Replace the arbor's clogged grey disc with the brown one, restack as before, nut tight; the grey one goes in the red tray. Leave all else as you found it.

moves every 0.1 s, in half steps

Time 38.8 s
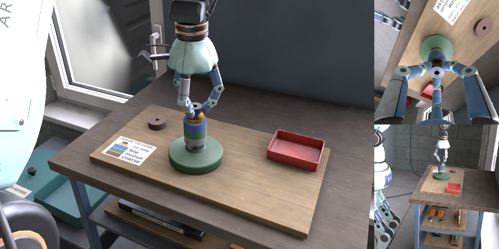C534 R502583393500600500538500592025t500480646i518510646m481511646e475470328

R500498500500492500500i486492493m514491493
R500498498500454500500
R500498498498412500500m514492493
R500498500498392500500m515494493
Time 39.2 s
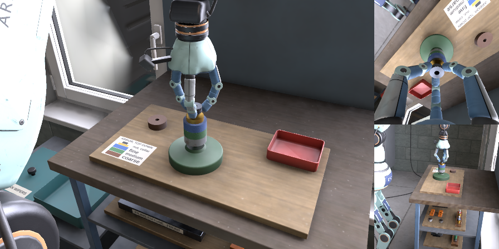C534 R502583393500600500505500600025t500481646i515513646m480508646e475470328

R500498500500388500500t500511495i487486492m519496492
R500498500500388500500t500513494i488482491m523499491
R498496500500390500500t500515493i489477489m525501490
R496496499498388500500i491473489m524505491
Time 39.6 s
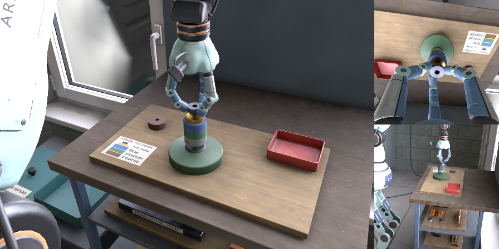C534 R502583393500600500437500578024t500481646i511518645m480501645e475470328

R494496497498388500500i492472489m524508491
R494498497500388500500i492471488m523508491
R497498495500388500500
R499498494498388500500t499516492i493472489m519502492
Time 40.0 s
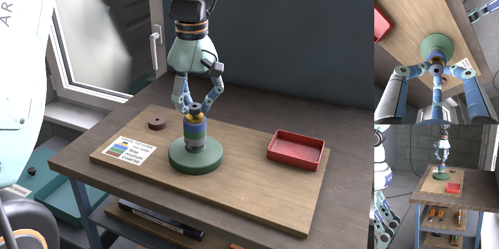C534 R501582394500600500400500495023t500478647i511515645m488513644e475469328

R501498496498388500500t499518491i494474490m513494493
R502498500500388500500m506488495
R499498506500396500500i491486492m503485496
R495498507500434500500i491499497m504482495
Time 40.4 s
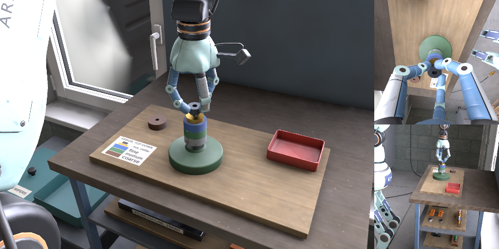C534 R502582392500600500428500430022t500479646i515495641m492518643e475469327

Ri491506499m507479493
Ri489506498m508478492
R493502503i488506498m507477492
R498500502500500500500t500518491i487507497m507475491
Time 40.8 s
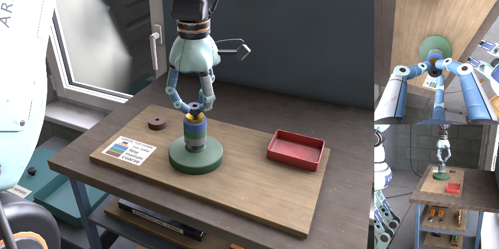C534 R502582393500600500443500418023t500479646i516496642m488517645e475469327

Ri487508497m507474490
Rt500519491i487509498m507473490
hold
Rt500518491i488509498
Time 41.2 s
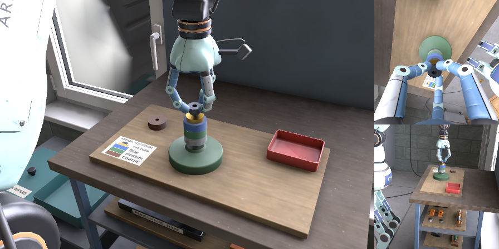C534 R503582393500600499444500417022t500480646i514500643m484515646e475469327

hold
Rt500513494i493502498m512482492
Rt500505498i497501499m504494498
Rt500499500i501500500m500501500
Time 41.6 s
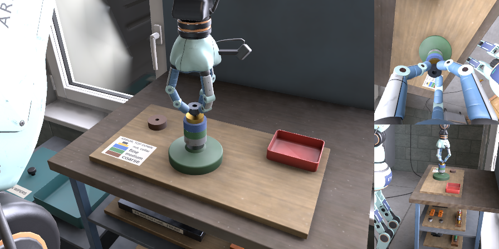C534 R503582393500600499444500417024t500479646i515500644m484516646e475469327

Rt500497500i502501500m497501500
Rt500495500i503503500m495501500
hold
Rt500499500m499501500
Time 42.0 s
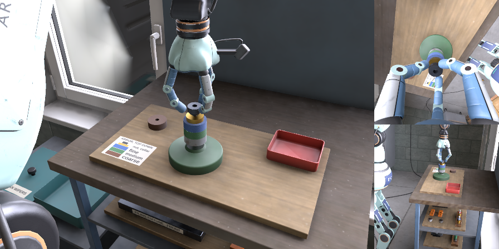C534 R502582393500600500443500418032t500474647i520502644m480518646e475469327

hold
hold
R498504500
R496508501
R496506501
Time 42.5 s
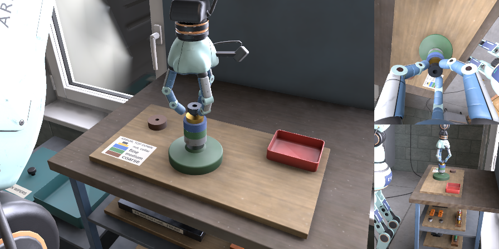C534 R502583393500600500443500418032t500475646i520503644m480518646e475470328

hold
hold
Rt500491500i509511501m491502500
Ri513513502m490501501
Ri510513502m492500501
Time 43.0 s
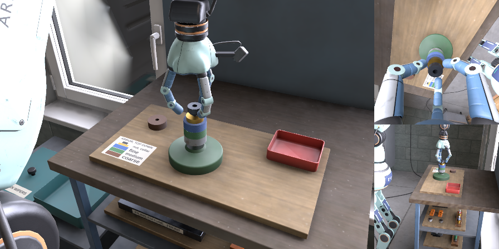C534 R501583393500600500443500418046t500468647i527511645m474519646e475470328

Rt500497500i504506501m496499500
Rm498499500
hold
hold
R500502502
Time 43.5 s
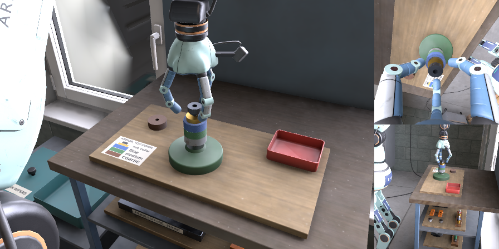C534 R501583393500600500443500418054t500465647i531517646m470517647e475470328

hold
R500500502
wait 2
Rt500505500i496498500m504497500
hold
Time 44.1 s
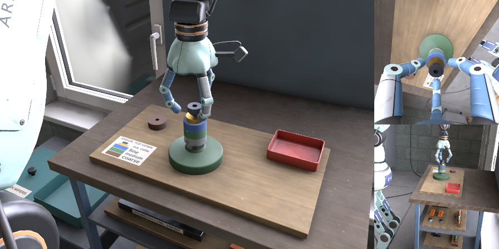C534 R501583394500600500443500418052t500466647i530517646m471517647e475470328

Rt500505500m504497500
Rt500505500i496498500m504498500
Rt500505500m504498500
Rt500505500i497498501m504498500
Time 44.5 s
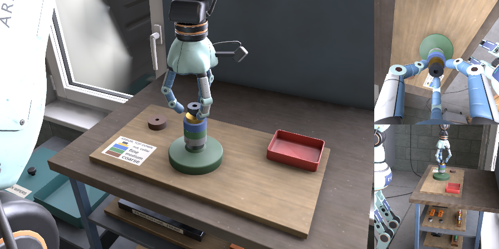C534 R501583394500600500443500418040t500473647i525514646m476514647e475470328

Rt500505500i497498500m504498500
R500496500t500505500i496498500m504498500
Rt500501500i495498500m504498500
R498496500t500499500i496498500m504497500
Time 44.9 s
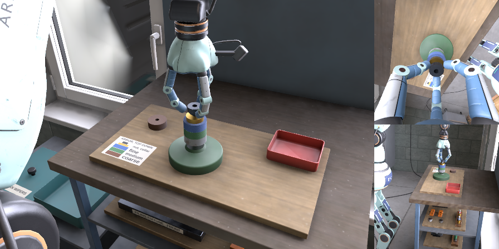C534 R501582394500600500443500418031t500477647i522512646m480511647e475470328

Ri496498500m504497500
R500498500i496498500m504497500
Ri499500500m502499500
Rt500505498i495497497m505498497
Rt500509497i490494495m510495495
Rt500510496i489494494m511494494
R500500500
